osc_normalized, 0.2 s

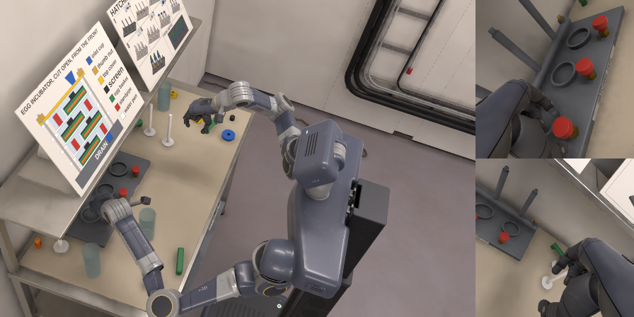R 462 -266 1117, 5 0 -100, 100 -5 5, 25, tips 15 19 125, 15 75 125, 6 43 74, -10 40 66, -21 39 59. L 633 65 924, 6 -3 -100, -73 68 -6, 23, tips 12 -21 123, 16 -75 126, 7 -43 73, -10 -41 64, -21 -39 59. Base. Camera 184 898 2344, 6 -66 -75, -94 -28 17

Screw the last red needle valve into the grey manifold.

[0.007, -0.002, -0.003, 0.000, 0.000, 0.000, 0.47, 0.000, 0.000, 0.000, 0.000, 0.000, 0.000, 0.000, 0.000, 0.000, 0.000, 0.000, 0.000, 0.000, 0.000, 0.000, 0.005, -0.001, -0.002, 0.000, 0.000, 0.000, 0.32, 0.007, -0.015, 0.005, 0.001, 0.010, 0.000, -0.003, -0.002, 0.007, 0.001, 0.002, 0.007, 0.000, 0.000, 0.000, 0.000, 0.000, 0.000]
